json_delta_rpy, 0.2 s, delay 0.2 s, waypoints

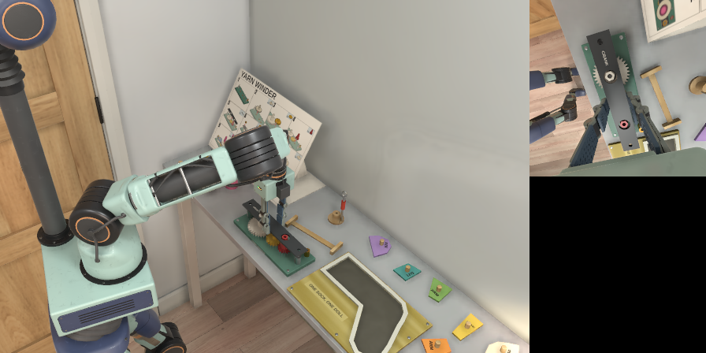R 476 121 77, 0 0 -100, 97 24 -1, 38. Base. Camera 23 -921 1176, 29 72 -63, 93 -38 0

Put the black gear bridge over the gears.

{"arm": {"position": {"x": -0.3, "y": 0.3, "z": -16.3}, "rotation": {"roll": 0.0, "pitch": 0.1, "yaw": 0.0}, "grip": 0.22}, "base": {"forward": -0.2, "left": -0.1, "turn_left": 0.0}}
